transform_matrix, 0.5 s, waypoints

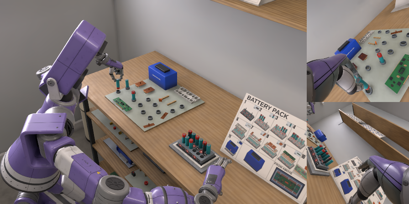R 656 -246 151, 56 48 -67, 21 71 68, 96, tips 15 -12 123, 21 106 124, 4 106 125, -13 107 122. L 257 601 106, 0 0 -100, -98 -21 0, 6, tips 15 -31 124, 15 -60 126, 7 -45 64, -10 -42 57. Base. Camera 367 -1087 1105, 4 82 -57, 100 -8 -3
right matrix: -0.801 0.210 0.561 0.656 0.521 0.706 0.480 -0.246 -0.295 0.676 -0.675 0.151; gripper: 0.096; thumb: 0.015 -0.012 0.123; index: 0.021 0.106 0.124; middle: 0.004 0.106 0.125; ring: -0.013 0.107 0.122
left matrix: 0.209 -0.978 -0.002 0.257 -0.978 -0.209 0.000 0.601 0.000 0.002 -1.000 0.106; gripper: 0.006; thumb: 0.015 -0.031 0.124; index: 0.015 -0.060 0.126; middle: 0.007 -0.045 0.064; ring: -0.010 -0.042 0.057
base: 0.000 0.000 0.000

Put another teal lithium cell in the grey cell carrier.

right matrix: -0.801 0.210 0.561 0.657 0.521 0.706 0.480 -0.246 -0.295 0.677 -0.675 0.151
left matrix: 0.195 -0.981 -0.005 0.339 -0.981 -0.195 -0.001 0.466 0.000 0.005 -1.000 0.163; gripper: 0.000; thumb: 0.016 -0.039 0.122; index: 0.016 -0.053 0.124
